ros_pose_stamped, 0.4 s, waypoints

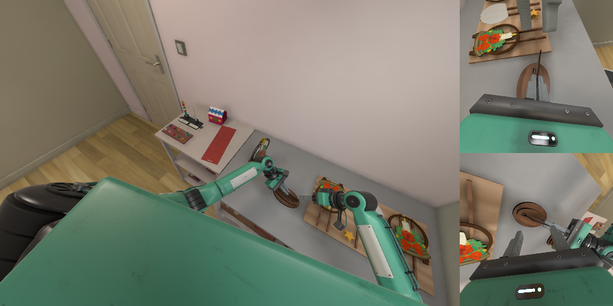R 486 -217 141, 19 50 -84, -37 83 41, 59. L 518 -136 81, -17 -74 -66, -88 41 -23, 2. Base. Camera 124 24 829, 56 21 -80, 35 -94 0
right_pose: {position: {x: 0.4864, y: -0.2167, z: 0.1407}, orientation: {x: -0.158, y: 0.946, z: 0.242, w: 0.143}}
right_gripper: {position: 0.0587}
left_pose: {position: {x: 0.5177, y: -0.1365, z: 0.0805}, orientation: {x: 0.449, y: -0.791, z: 0.306, w: 0.280}}
left_gripper: {position: 0.0021}
base: {forward: 0.0000, left: 0.0000, turn_left: 0.000}

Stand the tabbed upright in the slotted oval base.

right_pose: {position: {x: 0.4963, y: -0.2445, z: 0.1235}, orientation: {x: -0.335, y: 0.919, z: 0.128, w: 0.161}}
left_pose: {position: {x: 0.5183, y: -0.1367, z: 0.0770}, orientation: {x: 0.445, y: -0.793, z: 0.308, w: 0.279}}
left_gripper: {position: 0.0004}
base: {forward: 0.0000, left: 0.0001, turn_left: 0.000}
